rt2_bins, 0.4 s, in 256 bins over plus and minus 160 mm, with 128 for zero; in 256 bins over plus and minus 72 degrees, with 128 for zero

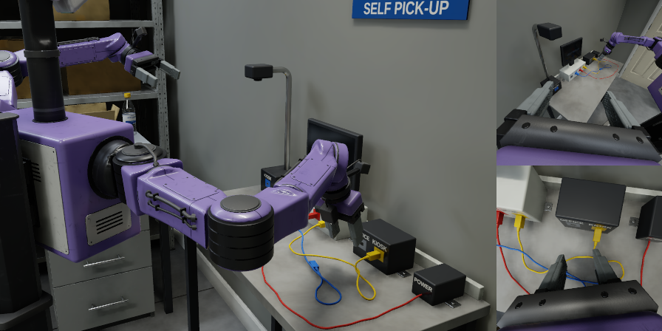R 414 -508 93, 41 -6 -91, -14 -99 1, 50. L 544 162 377, 10 -91 -39, -99 -6 -11, 94. Camera -506 -898 563, 78 55 -30, 58 -81 0

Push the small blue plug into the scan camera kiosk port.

0 117 160 116 128 152 181 120 128 128 128 128 128 128 0
